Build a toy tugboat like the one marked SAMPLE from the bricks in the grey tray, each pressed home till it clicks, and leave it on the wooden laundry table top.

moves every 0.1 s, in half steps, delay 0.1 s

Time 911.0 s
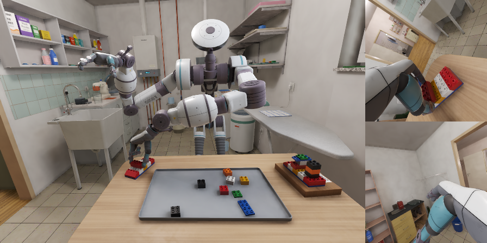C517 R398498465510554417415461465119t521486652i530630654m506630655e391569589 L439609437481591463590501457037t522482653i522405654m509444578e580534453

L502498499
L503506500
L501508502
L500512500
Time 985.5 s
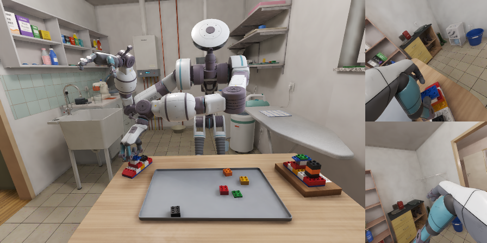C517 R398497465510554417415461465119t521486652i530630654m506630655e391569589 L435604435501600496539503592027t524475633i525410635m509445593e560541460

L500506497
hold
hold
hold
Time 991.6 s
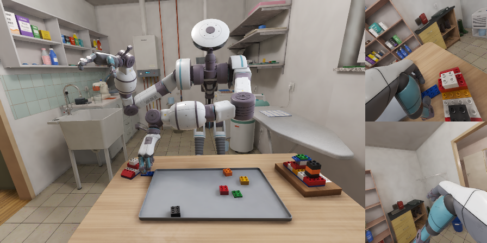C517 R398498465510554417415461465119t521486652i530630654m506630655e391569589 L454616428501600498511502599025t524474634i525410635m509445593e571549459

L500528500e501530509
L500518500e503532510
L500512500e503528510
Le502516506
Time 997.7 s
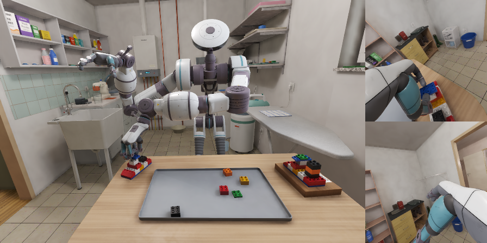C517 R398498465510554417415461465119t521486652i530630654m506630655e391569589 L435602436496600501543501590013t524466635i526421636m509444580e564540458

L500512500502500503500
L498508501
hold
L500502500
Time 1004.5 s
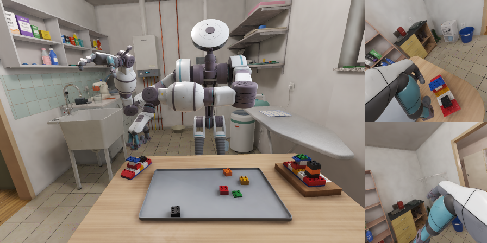C517 R398498465510554417415461465119t521486652i530630654m506630655e391569589 L448590439503600506542493590025t524473633i525410635m509446593e573533454

L597496449500488500500e588498485
L597498449500486500500e589498490
L597504449500486500500e584502493
L595504451497488500500e585500498
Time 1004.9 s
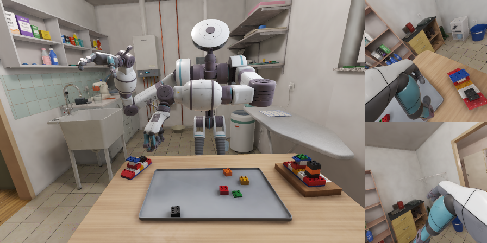C517 R398498465510554417415461465119t521486652i530630654m506630655e391569589 L468588428502600505534494594025t524473633i525410635m509446593e591532451

L597506449497488500500e583500499
L597504449497486500500e581500503
L597504449498486501500e581500506
L595502451497486500500e580494508
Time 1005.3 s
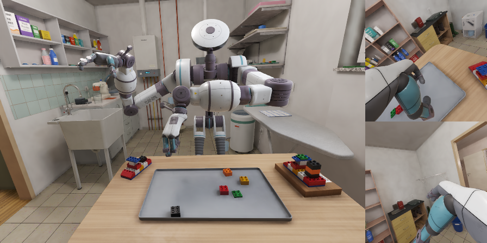C517 R398498465510554417415461465119t521486652i530630654m506630655e391569589 L488589418502600503525496597025t524473633i525410635m509446593e609533451

L596506452497486500500e577498511
L595504451497486500500e574500513
L597504449499486498500e573500516
L597504449499488498500e570498518
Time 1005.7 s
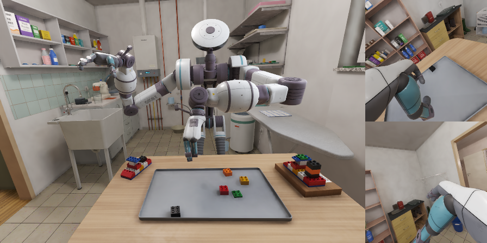C517 R398498465510554417415461465119t521486652i530630654m506630655e391569589 L509590407501600501515499599025t524473633i525410635m509446593e626532453

L597506449497488500500e569498519
L595514451497486500500e565502522
L594522452497486500500e561506523
L587530454497486500500e554510523
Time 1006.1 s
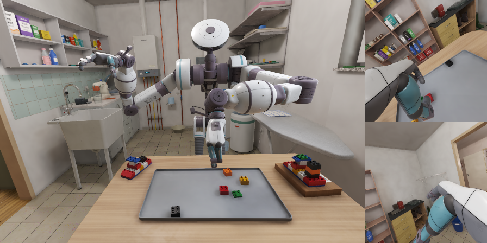C517 R398498465510554417415461465119t521486652i530630654m506630655e391569589 L529592397501600500505500600025t524473633i525410635m509446593e640532457

L579548460497488500500e545518521
L559558469497490500500e530526518
L542562477497494500500e519526513
L522556486498496501500e509524509
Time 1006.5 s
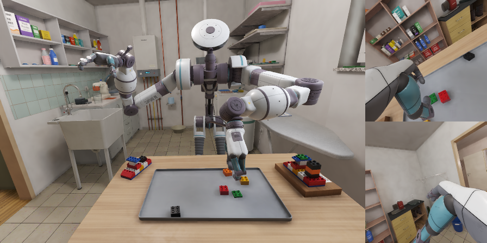C517 R398498465510554417415461465119t521486652i530630654m506630655e391569589 L546600388501600499497502600025t524473633i525410635m509446593e650536461

L512546493
L503530498
L500520500
L498510501
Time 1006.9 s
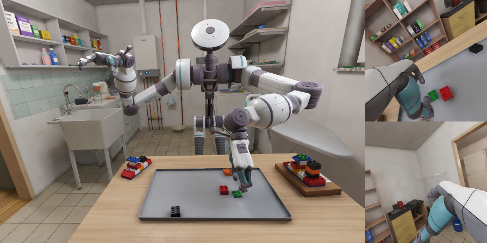C517 R398498465510554417415461465119t521486652i530630654m506630655e391569589 L549610386501600498495502600025t524473633i525410635m509446593e651540463

hold
L500500500
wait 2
L500506500
L500516500
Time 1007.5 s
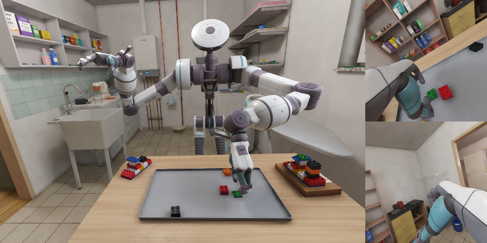C517 R398498465510554417415461465119t521486652i530630654m506630655e391569589 L549611386501600498495502600025t524473633i525410635m509446593e651541463

L500528500
L500536500
L500536500e493512500
L500530500
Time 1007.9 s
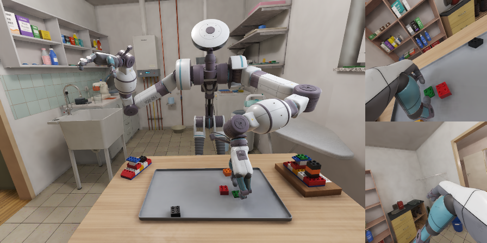C517 R398498465510554417415461465119t521486652i530630654m506630655e391569589 L549617387501600498495502600025t524473633i525410635m509446593e650544464

L498518501
L500512503
L500504500
hold
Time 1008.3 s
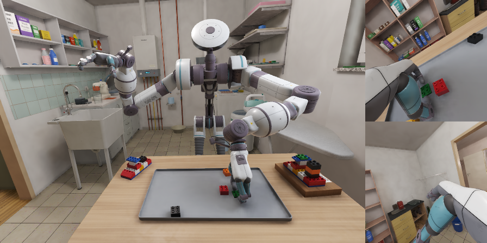C517 R398498465510554417415461465119t521486652i530630654m506630655e391569589 L549621387501600498495502600025t524473633i525410635m509446593e649545464

hold
Lt500498500i500502500
Lt500495500i500505500
hold
Li500505500
Lt500498500i500505500
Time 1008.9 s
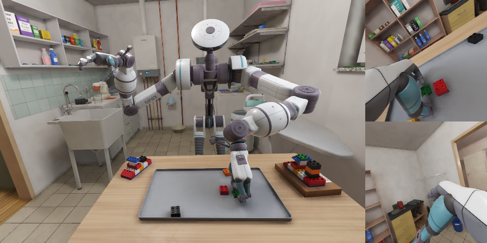C517 R398498465510554417415461465119t521486652i530630654m506630655e391569589 L549621387501600498495502600018t524469633i525415635m509446593e649545464

hold
Lt500498500i500505500
Lt500497500i500505500
Lt500499499i500502499
Lt500498499i500502499m500500498
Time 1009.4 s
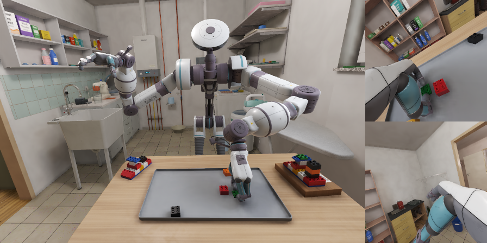C517 R398498465510554417415461465119t521486652i530630654m506630655e391569589 L549621387501600498495502600014t524467634i526420636m509446593e650545464

Lt501496499i501504499m500500497
Lm500500497
Lm500500498
Lt500496498i500505498m500500498
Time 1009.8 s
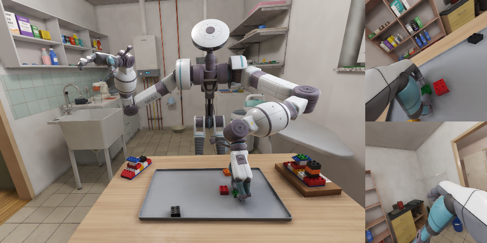C517 R398498465510554417415461465119t521486652i530630654m506630655e391569589 L549621387501600498495502600013t524466634i526420636m509446589e650545464

Lt500495498i500506498m500500498
hold
L500496500t500494498i501507497m500500498
L500488500
L500470500t501493497i502508496
L496454501t501491496i502509496m500500499
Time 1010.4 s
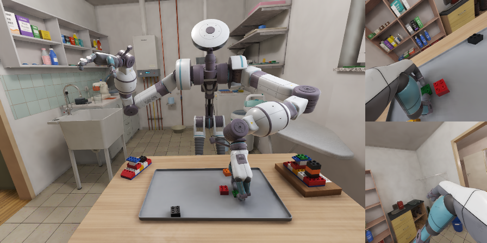C517 R398498465510554417415461465119t521486652i530630654m506630655e391569589 L549620387501600498495502600013t524466634i526420636m509446587e650545464

L488436504499502498500e499466491
L478426511500506497500t501490496i501510496m500500499e496460488
L460424517502508499500e487462485
L443434527502510499500t501489495i502511495m500500498e474472482
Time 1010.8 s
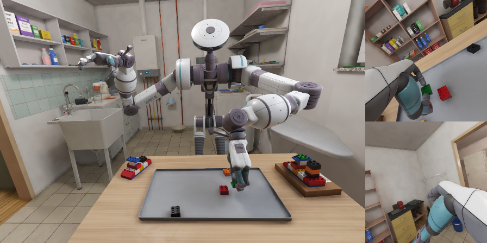C517 R398497465510554417415461465119t521486652i530630654m506630655e391569589 L547607387501600497497503600013t524466634i526420635m509446586e650539462

L424444531500512500500e459478478
L411462537500514500500t501488495i502512495e449486478
L403478541500514500500e439494477
L402490542502514499500t501487495i502514494m500499499e433500479
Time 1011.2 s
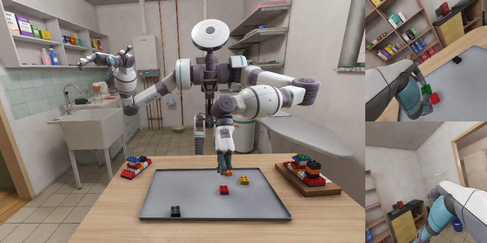C517 R398498465510554417415461465119t521486652i530630654m506630655e391569589 L532596394501600497505503600013t524466634i527420636m509446584e642534458

L401500545502514499500e429504480
L400500543501512502500t501486494e428506483
L402504542501512502500t501485494i502515493m500500499e427508484
L402502542498514501500e426506487
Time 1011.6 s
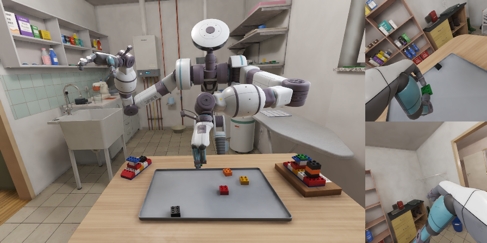C517 R398498465510554417415461465119t521486652i530630654m506630655e391569589 L511595403501600498515502599013t524466634i527421636m509445583e627535454

L401504545498514501500t502484493i503516492m500500499e423506489
L400502543500514500500e421506493
L400504543500514500500t502483492i503517492m500500499e418506496
L400502543500514500500e419504497
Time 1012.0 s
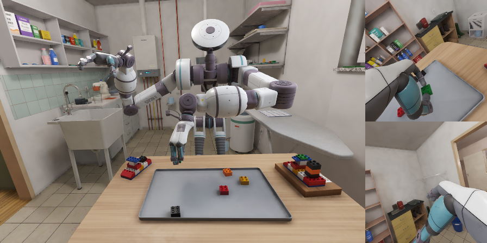C517 R398498465510554417415461465119t521486652i530630654m506630655e391569589 L490595412501600498524502597013t524466634i527421636m509445582e611536452

L403504543500512500500t502482492i503518491m500500498e418506500
L402504542500512503500e418506503
L400502543500514503500t502481491i503519490e419504507
L402502542500514500500e417502511
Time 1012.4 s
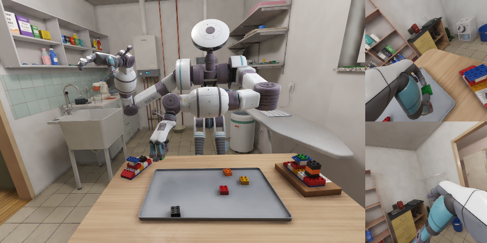C517 R398498465510554417415461465119t521486652i530630654m506630655e391569589 L469596420501600498533502594013t524466634i527421636m509445580e593537452

L405502542500512500500t502480490m500499499e416502514
L408506540498510501500e420504516
L417506536498510501500e429504517
L431504531e439504517
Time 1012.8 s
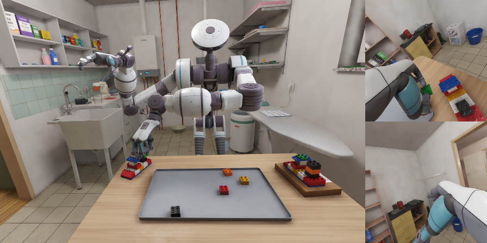C517 R398498465510554417415461465119t521486652i530630654m506630655e391569589 L449597429501600498542502591013t524466634i526421636m509444579e575537455

L446504524e450504516
L459508518e462506513
L477508509
L491512504
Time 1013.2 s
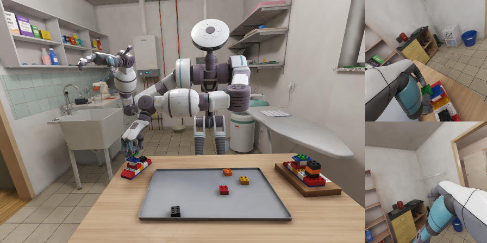C517 R398498465510554417415461465119t521486652i530630654m506630655e391569589 L437598434500600498544502590014t524466634i526421636m509444579e564538458

hold
L500504500
L500502500500502500500
L500502500
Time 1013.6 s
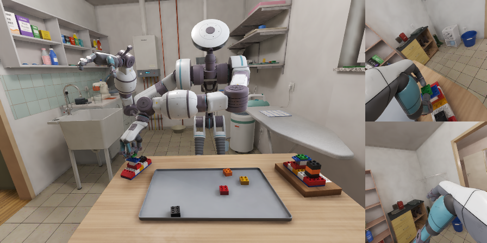C517 R398498465510554417415461465119t521486652i530630654m506630655e391569589 L435600435500600498544502590014t524466634i526421636m509444579e563539459

hold
hold
L500506500
L500512500
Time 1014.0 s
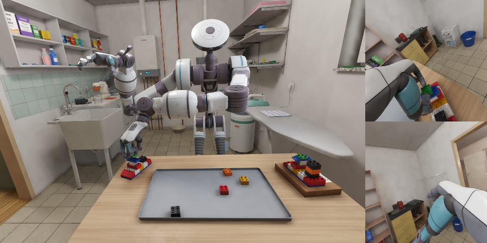C517 R398498465510554417415461465119t521486652i530630654m506630655e391569589 L435600435500600498545502589014t524466634i526421636m509444579e563539458

L500514500
L500512500
L500510500
L500508500
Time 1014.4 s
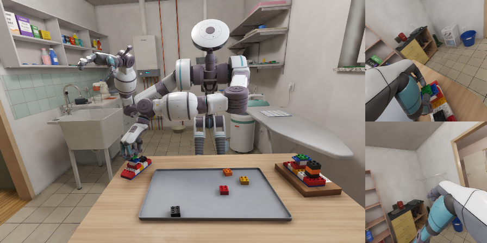C517 R398498465510554417415461465119t521486652i530630654m506630655e391569589 L435602435500600498545502589014t524466634i526421636m509444579e563540459

hold
hold
hold
L500500500
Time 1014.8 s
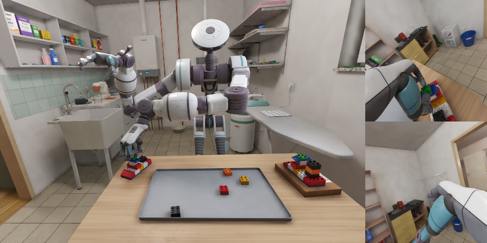C517 R398498465510554417415461465119t521486652i530630654m506630655e391569589 L435603435500600498545502589014t524466634i526421636m509444579e563541459

L501496502
L501496502500496500500
L500498503500494500500
hold
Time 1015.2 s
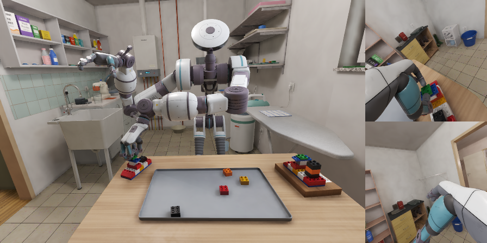C517 R398498465510554417415461465119t521486652i530630654m506630655e391569589 L436602435500600498543502590014t524466634i526421636m509444579e563541459

L500502500
L500506500
L500508500
L500508500
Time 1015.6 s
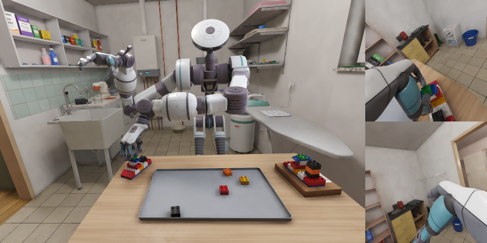C517 R398498465510554417415461465119t521486652i530630654m506630655e391569589 L435603435500600498542502591014t524466634i526421636m509444579e562541459

L500508500
hold
L500508500
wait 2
L500506500t501490496i502511495
L500504500t500500501i500501500
L500502500t500501500i500499500e499492498
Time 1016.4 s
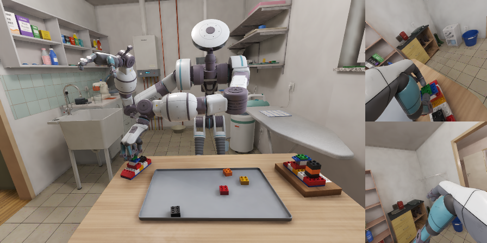C517 R398498466510554417415461465119t521486652i530630654m506630655e391569589 L435603435500600498542502591014t524466634i526421636m509444579e562541459

L500500500
Lt500502500i500498500
Lt500502500
Lt500505500i499495500m500500501
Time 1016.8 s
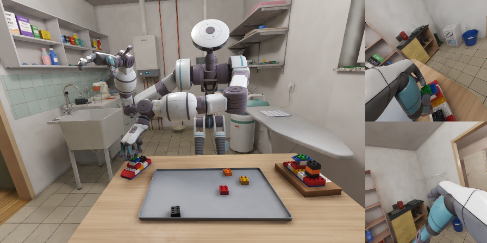C517 R398498465510554417415461465119t521486652i530630654m506630655e391569589 L435603435500600498542502591016t524468634i526419636m509444579e562540459

L500498500t500507499i499491499m500501506
L500492500t500505500m500502509
L500486500t500501500m500502509
L500482500t500499500m500500507
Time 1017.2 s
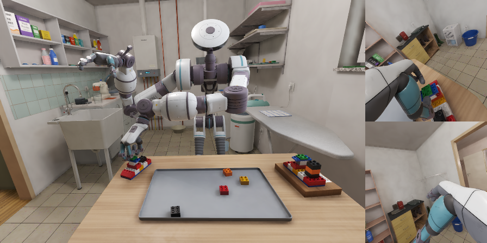C517 R398498465510554417415461465119t521486652i530630654m506630655e391569589 L435602435500600498542502591026t524474634i525411635m509446587e562540459

L500482500
L500488500m500499503
hold
hold
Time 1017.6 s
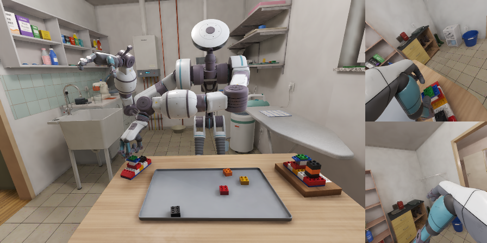C517 R398498465510554417415461465119t521486652i530630654m506630655e391569589 L435599435500600498542502591025t524473633i525410635m509445593e562539459

L504494505502500499500
L508488514505502496500
L514492527509504496500
L520504535514504495500
L516516525512502496500
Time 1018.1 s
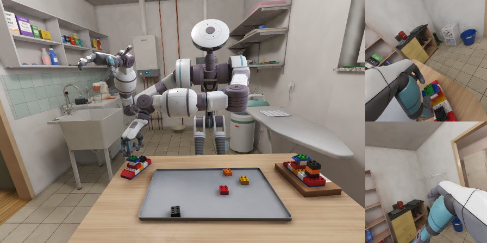C517 R398498465510554417415461465119t521486652i530630654m506630655e391569589 L437598438502600501544498590026t524473633i525410635m509445593e563538458

L507520510508502497500e503504500
L501522502
L498520501
L501522502
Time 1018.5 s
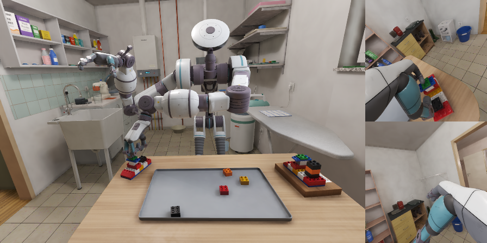C517 R398497465510554417415461465119t521486652i530630654m506630655e391569589 L439601442504600507545492589025t524473633i525410635m509445593e564540458

L501526502i500500501
L500530500
L500532500
L503530500i499498504
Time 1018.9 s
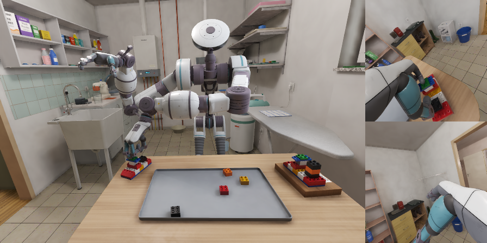C517 R398497466510554417415461465119t521486652i530630654m506630655e391569589 L439602442503600505545494589025t524473633i525412632m509445593e564541459

L503528500
L503520500i499497506
L501510502i499496506
L503502500i499496506
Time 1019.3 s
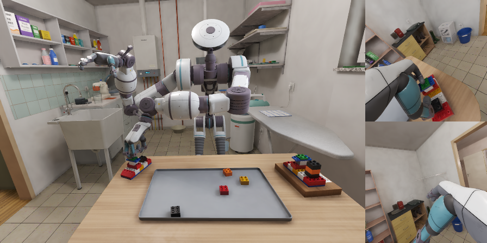C517 R398497466510554417415461465119t521486652i530630654m506630655e391569589 L439602442502600504545495589024t524473633i525412633m509445593e565541458

L503494500i499496505
L502488499i499496504e499486498
L500482500
L500474500i500500499
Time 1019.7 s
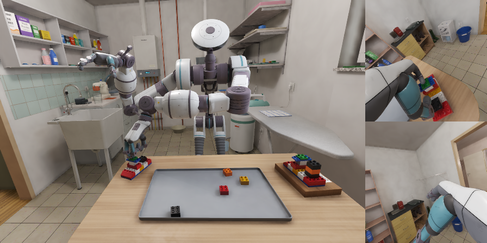C517 R398498465510554417415461465119t521486652i530630654m506630655e391569589 L439601442504600506545493589026t524473633i524409639m509445593e565540458

L501474502i500502497
L500480500i501502497
L500488500
L499494498
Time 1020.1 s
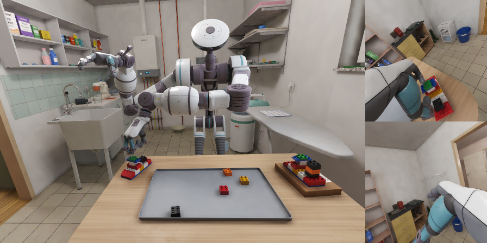C517 R398497465510554417415461465119t521486652i530630654m506630655e391569589 L439596442504600507545492589026t524473633i525410636m509445593e565537458

Li500500499
L500500500
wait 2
Lt500503505i498496507
Lt500513515i497484517
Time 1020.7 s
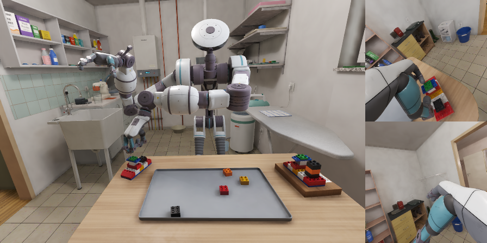C517 R398498465510554417415461465119t521486652i530630654m506630655e391569589 L439595442504600507545492589025t524473633i525410635m509445593e565537458

Lt502528519i497470517
Lt501531513i499471509
Lt497525503i500480500
Li500491499
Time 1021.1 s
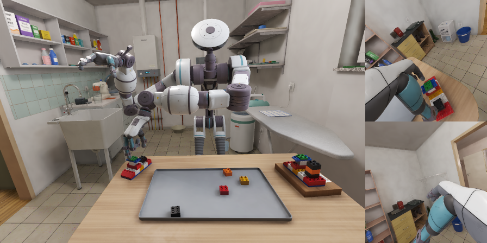C517 R398498465510554417415461465119t521486652i530630654m506630655e391569589 L439595442504600507545492589068t525500653i521379654m509445593e565537458

Lt497506498
hold
Lt499495501i500508502
L500492500t500490502i500512502
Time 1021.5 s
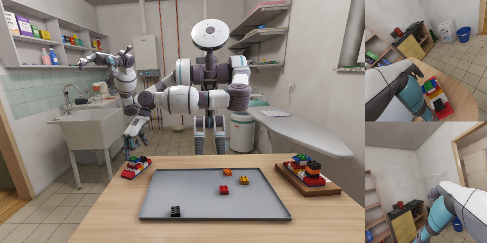C517 R398498465510554417415461465119t521486652i530630654m506630655e391569589 L439595442504600507545492589085t522513652i521370653m509445593e565537458

L504482499t500488501i500513501
L525470497499504498500t500488500i500511500
L550466491498508497500t500489500i500510500e547474480
L577470484495514494500t500490500i500510500e576472475
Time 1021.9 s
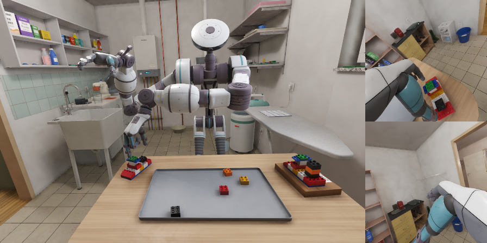C517 R398498465510554417415461465119t521486652i530630654m506630655e391569589 L441591442505600507546492589064t522500653i521386655m509445593e566536457

L596480479493522493500t500489500i500510500e596476475
L606490480491526491500t500489500i500510500e608482478
L609496480491528491500t500491500i500505500e613482482
L610502482491528491500t500497500i500504500e615484488
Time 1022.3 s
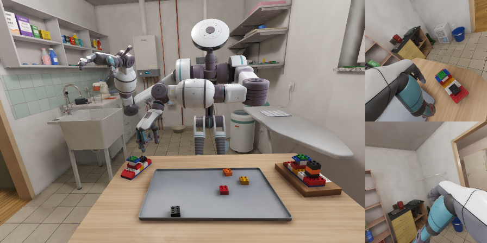C517 R398498465510554416415461465119t521486652i530630654m506630655e391569589 L457587438509600501556494583046t522488653i521398655m509445593e585530452

L609504480491528491500t500498500e615486495
L609504480490528493500t500498500i500505500m500500499e616486503
L610506482490528493500t500501500i500501500m500501500e619486507
L612506480490528493500t500499500e621486513
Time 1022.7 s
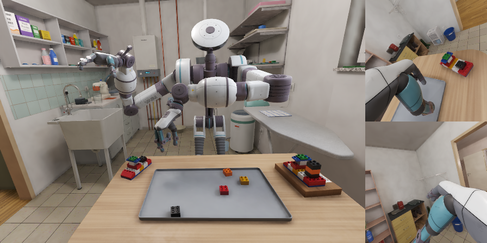C517 R398498465510554416415461465119t521486652i530630654m506630655e391569589 L482587433514598489573497569037t522482653i521404655m509445593e609527450

L611506479490528493500e619488520
L609504480489528495500e622488528
L609504480489528495500e622488535
L610506482488528497500e621488543
